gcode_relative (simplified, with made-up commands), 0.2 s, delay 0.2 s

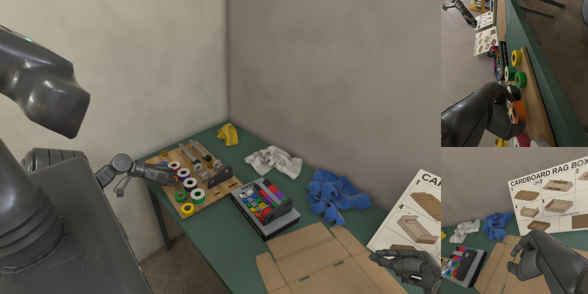R 518 -236 210, -5 78 -62, 95 -14 -26, 3, tips 15 33 124, 16 60 125, 6 44 74, -10 40 66, -21 39 60. L 313 447 56, 64 28 -72, -42 91 -1, 27, tips 15 -17 125, 15 -75 125, 7 -43 68, -10 -40 61, -21 -40 55. Base. Camera 71 -235 741, 48 64 -60, 79 -61 -3

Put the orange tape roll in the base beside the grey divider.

T2 G91 G1 X21.2 Y-37.5 Z33.2 A-9.8 B6.1 C3.8 S12.2
